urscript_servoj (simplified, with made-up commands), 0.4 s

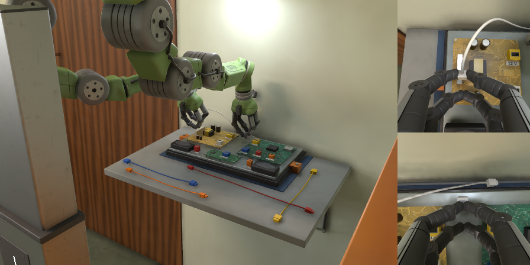R joints -8 36 38 11 24 -86 120, 700 -122 68, 21 1 -98, 5 -100 1, 0, tips 19 -7 146, 18 6 147, -18 6 146, -18 -6 146. L joints -22 -11 70 39 16 -90 142, 601 39 100, 43 2 -90, 5 -100 1, 6, tips 18 9 145, 18 -14 146, -18 -4 145, -18 4 145. Torso joints 826. Base. Camera -490 -776 618, 74 55 -38, 59 -81 0
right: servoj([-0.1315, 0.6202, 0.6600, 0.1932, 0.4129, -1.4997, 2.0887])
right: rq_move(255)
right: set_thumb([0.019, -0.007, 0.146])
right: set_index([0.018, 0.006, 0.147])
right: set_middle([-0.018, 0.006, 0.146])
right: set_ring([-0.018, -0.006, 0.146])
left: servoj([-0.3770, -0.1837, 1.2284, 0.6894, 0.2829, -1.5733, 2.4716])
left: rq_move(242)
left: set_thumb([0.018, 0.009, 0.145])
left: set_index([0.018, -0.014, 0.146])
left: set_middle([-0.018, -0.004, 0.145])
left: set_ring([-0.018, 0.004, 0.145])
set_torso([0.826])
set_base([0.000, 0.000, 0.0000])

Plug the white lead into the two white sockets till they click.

right: servoj([-0.1115, 0.4749, 0.7862, 0.3129, 0.4803, -1.6254, 2.1158])
right: set_thumb([0.019, -0.009, 0.146])
right: set_index([0.018, 0.008, 0.145])
right: set_middle([-0.018, 0.007, 0.145])
right: set_ring([-0.018, -0.007, 0.145])
left: servoj([-0.3841, -0.1791, 1.2107, 0.6959, 0.2671, -1.5704, 2.4762])
left: rq_move(255)
left: set_thumb([0.018, -0.029, 0.117])
left: set_index([0.018, 0.041, 0.091])
left: set_middle([-0.018, 0.044, 0.093])
left: set_ring([-0.018, -0.044, 0.093])
set_torso([0.830])
set_base([0.000, 0.000, 0.0001])
